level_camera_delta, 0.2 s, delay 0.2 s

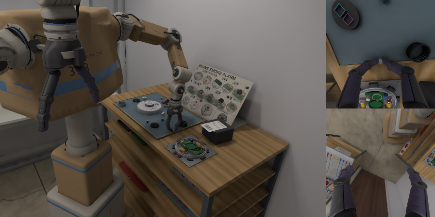R -181 243 463, 0 100 0, 44 0 90, 126, tips 0 -74 146, 0 74 147. L 87 683 1119, 0 100 0, 82 0 57, 7, tips 0 12 146, 0 -12 146. Base. Camera 707, 2 45 89, 100 -5 0

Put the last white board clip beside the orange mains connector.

R500500500i500500500 L501473498500500500493t500492496i500512495 B500500500
